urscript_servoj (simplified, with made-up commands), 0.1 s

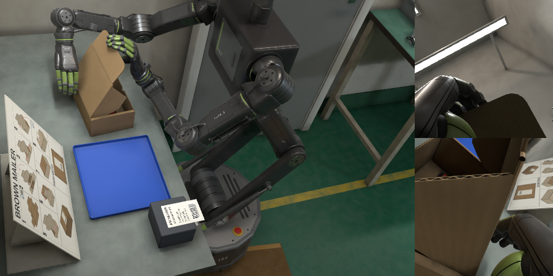R joints 53 20 -18 60 63 -100 -78, 571 -226 879, 6 0 -100, -1 100 0, 93, tips 15 -7 124, 21 100 125, 4 101 125, -12 101 122, -28 101 104. L joints 43 -2 -88 81 -101 -78 105, 452 -188 1051, 94 -24 25, 26 3 -96, 40, tips 15 -22 124, 21 -81 126, 4 -73 125, -12 -72 122, -28 -81 109. Torso joints 410. Base. Camera 776 1087 2112, -36 -58 -73, -92 34 19
right: servoj([0.9240, 0.3445, -0.3131, 1.0492, 1.1073, -1.7401, -1.3541])
right: rq_move(9)
right: set_thumb([0.015, -0.007, 0.124])
right: set_index([0.021, 0.100, 0.125])
right: set_middle([0.004, 0.101, 0.125])
right: set_ring([-0.012, 0.101, 0.122])
right: set_little([-0.028, 0.101, 0.104])
left: servoj([0.7523, -0.0370, -1.5396, 1.4171, -1.7679, -1.3673, 1.8319])
left: rq_move(148)
left: set_thumb([0.015, -0.022, 0.124])
left: set_index([0.021, -0.081, 0.126])
left: set_middle([0.004, -0.073, 0.125])
left: set_ring([-0.012, -0.072, 0.122])
left: set_little([-0.028, -0.081, 0.109])
set_torso([0.410])
set_base([0.000, 0.000, 0.0000])

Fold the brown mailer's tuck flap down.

right: servoj([0.9270, 0.3428, -0.3138, 1.0453, 1.1069, -1.7408, -1.3546])
right: set_thumb([0.015, -0.006, 0.125])
right: set_index([0.021, 0.100, 0.126])
left: servoj([0.7364, -0.0386, -1.5499, 1.4217, -1.7742, -1.3769, 1.8247])
left: rq_move(154)
left: set_thumb([0.016, -0.022, 0.124])
left: set_index([0.021, -0.080, 0.126])
left: set_middle([0.004, -0.074, 0.125])
set_base([0.000, 0.000, 0.0002])
